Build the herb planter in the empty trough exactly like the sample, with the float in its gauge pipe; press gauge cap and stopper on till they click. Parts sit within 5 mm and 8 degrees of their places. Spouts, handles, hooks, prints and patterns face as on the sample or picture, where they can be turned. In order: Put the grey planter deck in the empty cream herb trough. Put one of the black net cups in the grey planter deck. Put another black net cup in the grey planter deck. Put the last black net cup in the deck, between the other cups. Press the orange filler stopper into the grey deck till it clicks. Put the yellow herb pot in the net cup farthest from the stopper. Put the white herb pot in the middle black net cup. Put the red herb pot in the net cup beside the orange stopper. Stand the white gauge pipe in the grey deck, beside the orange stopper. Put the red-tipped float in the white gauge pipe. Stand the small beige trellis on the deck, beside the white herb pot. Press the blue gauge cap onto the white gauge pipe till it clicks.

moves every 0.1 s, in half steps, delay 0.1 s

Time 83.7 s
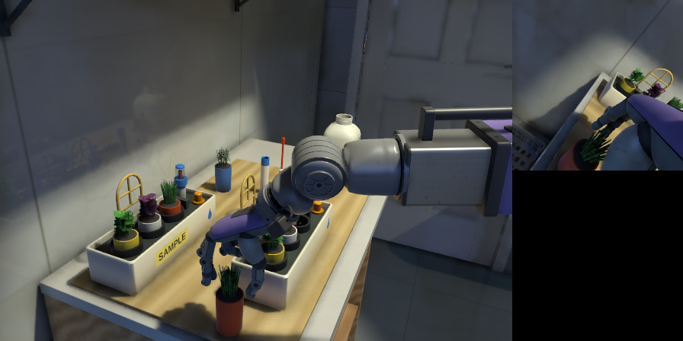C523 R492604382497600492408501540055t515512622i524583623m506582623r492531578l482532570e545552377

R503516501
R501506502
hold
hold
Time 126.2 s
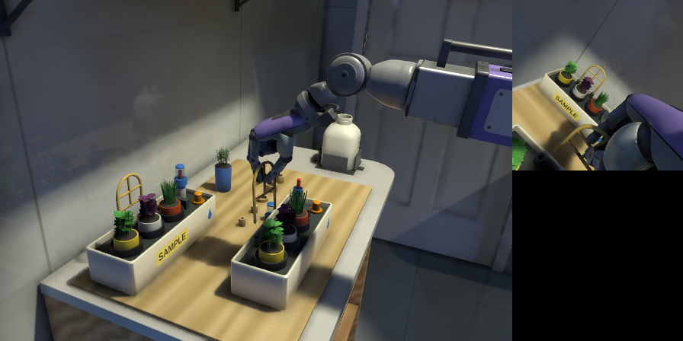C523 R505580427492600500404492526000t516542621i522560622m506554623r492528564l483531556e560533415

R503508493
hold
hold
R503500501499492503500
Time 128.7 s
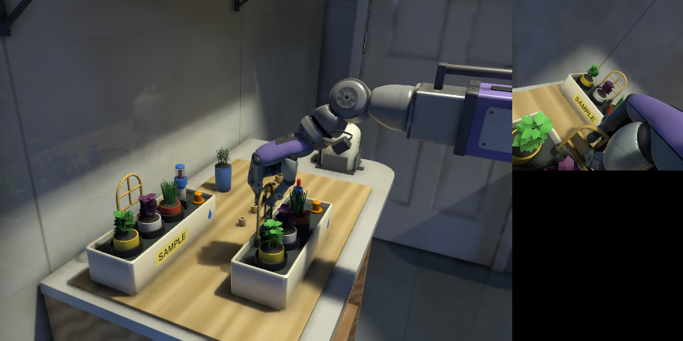C523 R506589426487599498401487506003t516540622i523561623m507556623r493528564l483531556e562543417

Rt499490499i501513500m500509499r500500503l500499505
Rt499492500i500508500m500507500r499501509l500500509
Ri500501500r499501507l500500506
R503492501t500499501m499500500l500502508
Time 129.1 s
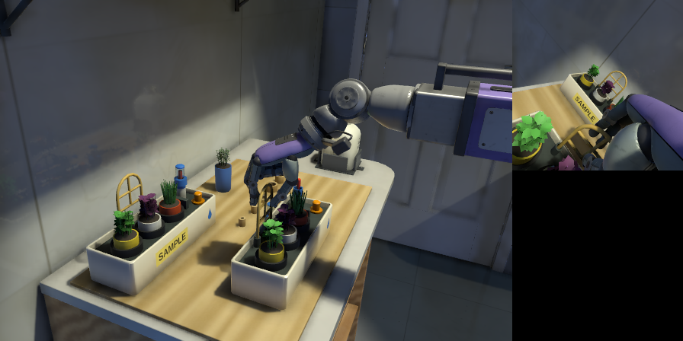C523 R506590426487599498401487506022t515531621i523572623m507564623r492529571l483530562e562543417

R503480501i500497500r500501503
R503464501i500497500r500501503l500501505
R503450501r500501503l500500504
R503448501i500497500r499501502l500501502
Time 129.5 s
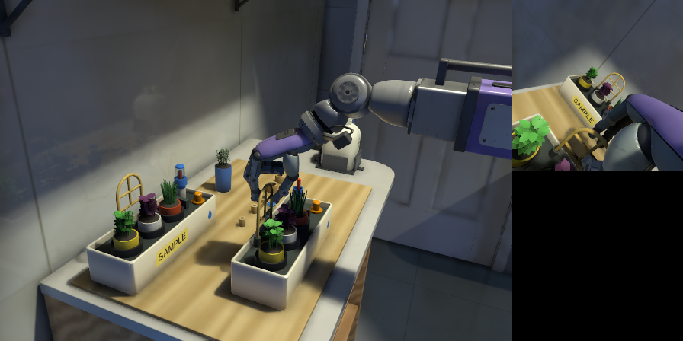C523 R506585426487599499401487506020t515531622i523568623m506564623r492530576l482532568e563538417

R503456501i500497500l500501502
R500470500r500501501l500501502
hold
R503494501
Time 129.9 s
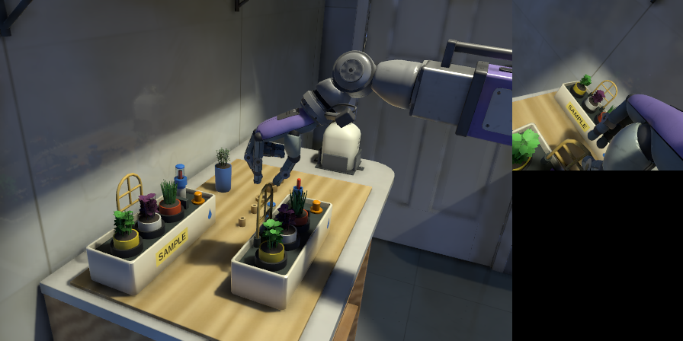C523 R506578426487599499401487506019t515531622i523565623m506564623r491531578l482532570e562534417

hold
R503498501
R501496502t500499500i500501500m500501500
R503482510500498500500t500496500i500504500m500505500
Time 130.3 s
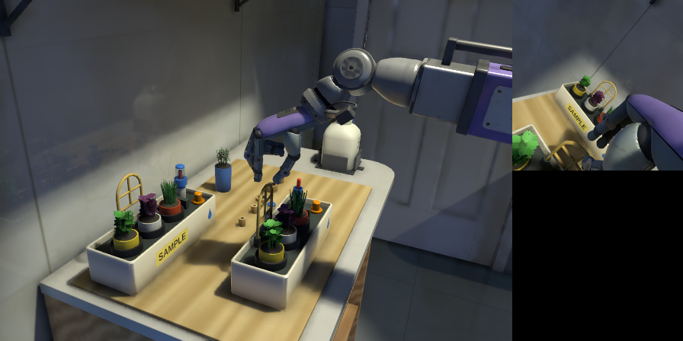C523 R506577426487599498401487506019t515531622i523565623m506564623r492532579l482532571e562533417

R506466525500494500500t500494500i500506500m500506500
R508464556501484497500
R509474588501474495500
R510488610501464495500
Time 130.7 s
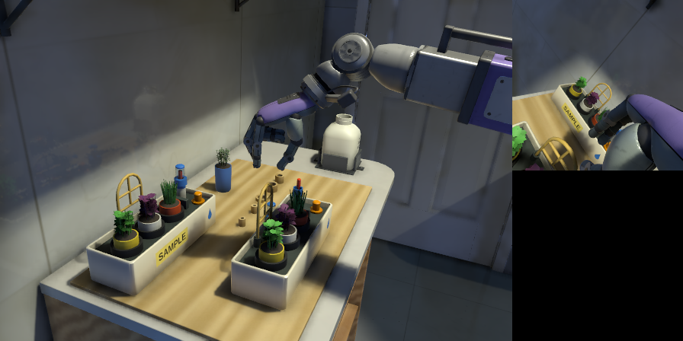C523 R507572433489599498401489498030t515525622i523570623m506570623r492532579l482532571e562529423

R512504617501460495500
R512528609503458493500
R511550600505460492500
R509574581505460492500
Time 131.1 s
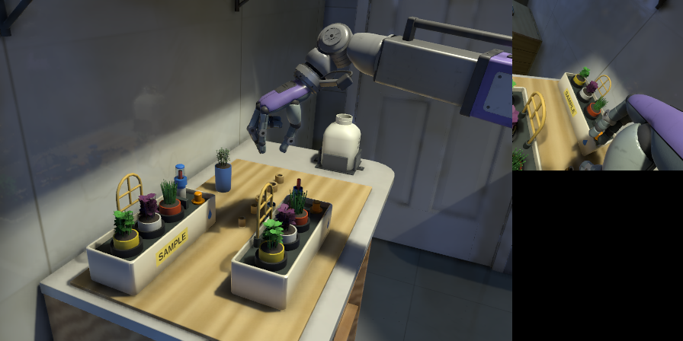C523 R509576457494600497406494468030t514525622i523571623m506570623r492532579l482532571e556530455

R508594563505460492500
R505604539505462492500
R504602523504466495500
R503582510503478498500
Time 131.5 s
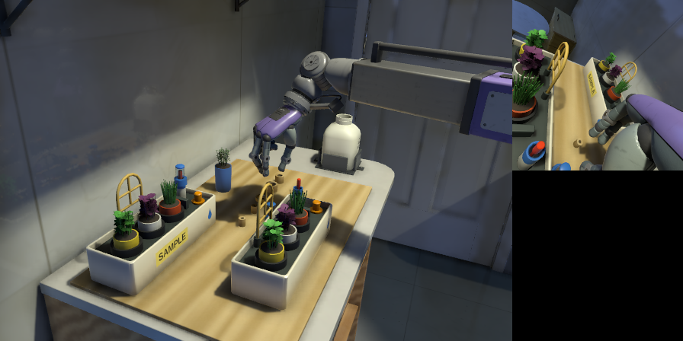C523 R510597467499600499417499444030t514525622i523571623m506570623r492532579l482532571e550546469

R502560503502490499500
R503532501
hold
hold
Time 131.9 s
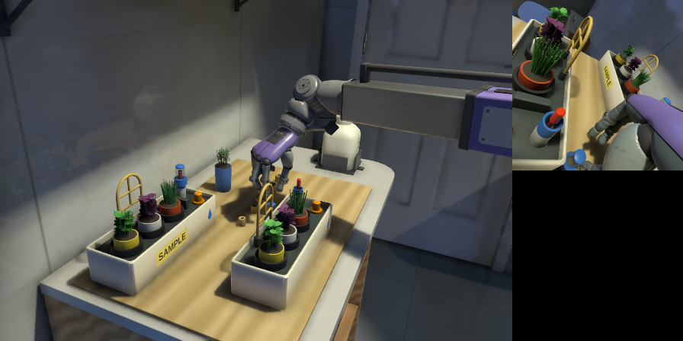C523 R510605467500600500420500440030t514525622i523571623m506570623r492532579l482532571e549553470

hold
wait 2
R502514499
R502532499
R502544499
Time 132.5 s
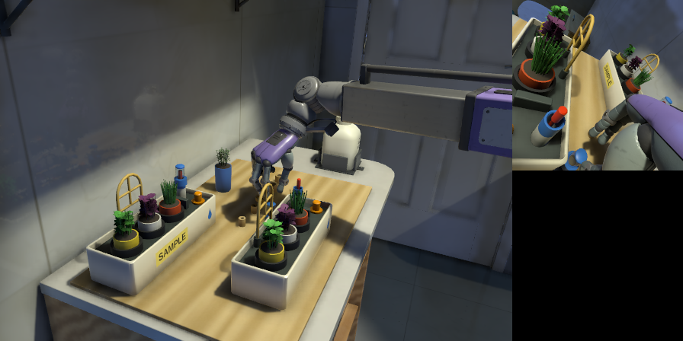C523 R510607467500600500420500440030t514525622i523571623m506570623r492532579l482532571e549554470

R502542499
R502536499
R502528499
R503518501
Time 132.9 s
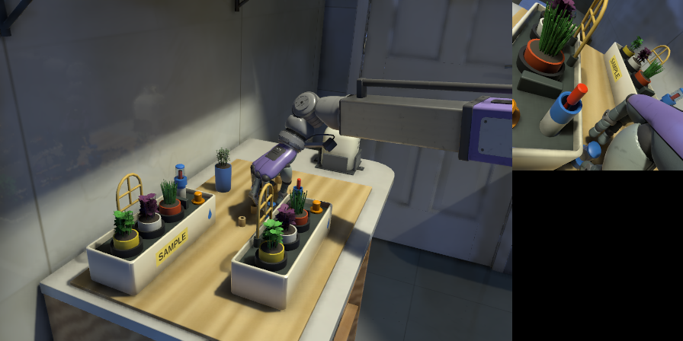C523 R510615467500600500420500441030t514525622i523571623m506570623r492532579l482532571e549561470

R503510501
R503504501
R502500499
hold
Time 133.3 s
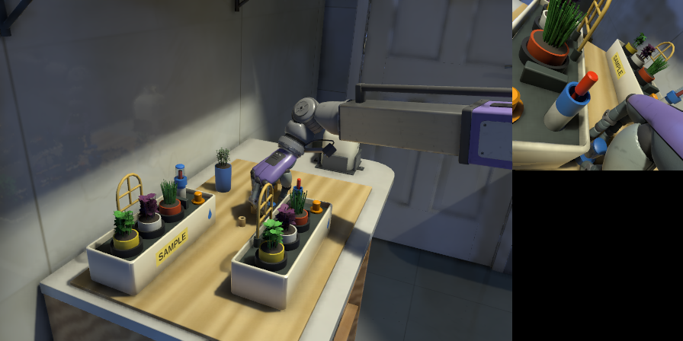C523 R510618467500600500420500441030t514525622i523571623m506570623r492532579l482532571e549564470

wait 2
Rt501504500i500495500m500498500
Rt501507500i500492500m500495500
Ri500491499
Rt500506500i500492499m500495500
Rt500505500m500495500
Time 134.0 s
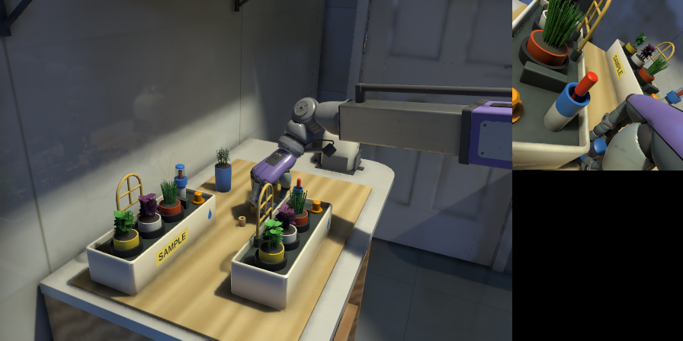C523 R510618467500600500420500441019t515530622i523563623m506566623r492532579l482532571e549564470

Rt500500499i500501500m500495500
Rm500495500
Rt500503499i500499500m500499500
Rt501511497i499494499m500497498r500499497l501500499
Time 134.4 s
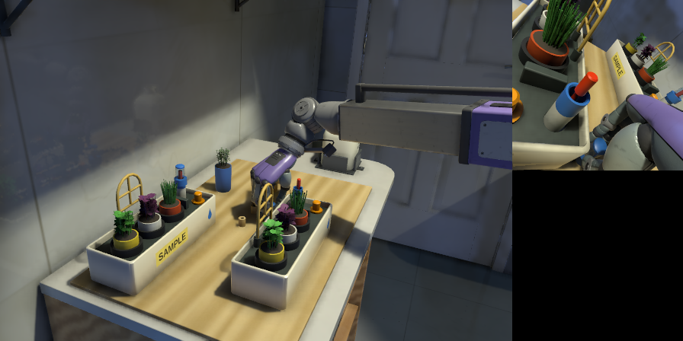C523 R510618467500600500420500441015t515531622i524562623m506561623r492532579l482532571e549564470

Rt501515495i499493498m500496497r500499496l501499496
R503496501t501512497l502499496
R503480501t501513496i499493499m500494498r500499496l502499496
R503460501500502500500t501514495i499492498m500493497r500499496l502499496
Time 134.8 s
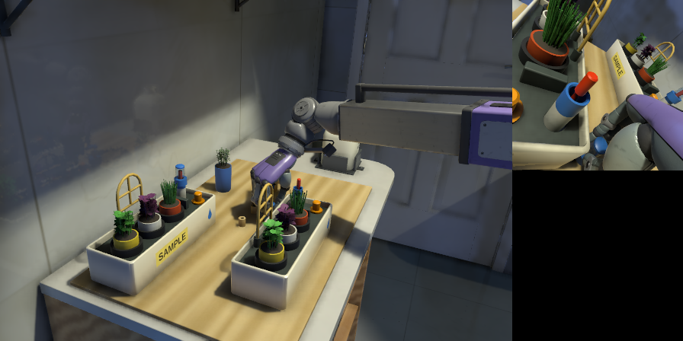C523 R510617467500600500420500440012t515534622i524561622m506561622r492531576l483531567e549564470

R505432497500510504500t501515494r500499496l501499496
R509412495502516511500r500499496l501499496
R514396492502522515500i498492498m499492497r500499496l500500497
R519392489503526517500t502516494i498491498r500499496l500500497
